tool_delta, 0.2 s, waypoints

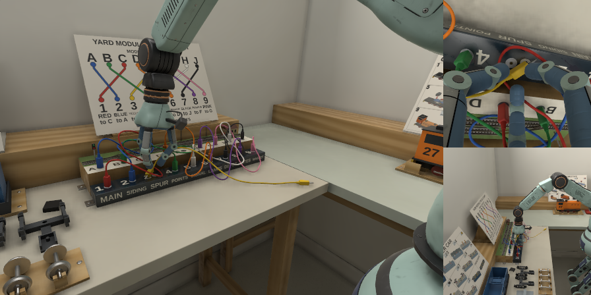R -165 253 608, -9 99 -7, -92 -11 -38, 21, tips 0 -18 147, 16 9 147, -16 9 147. Base. Camera 326, 1 33 94, 100 -4 0

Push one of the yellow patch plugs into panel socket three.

R501502508485505499499t500500500i500500500m500501500 B500500500
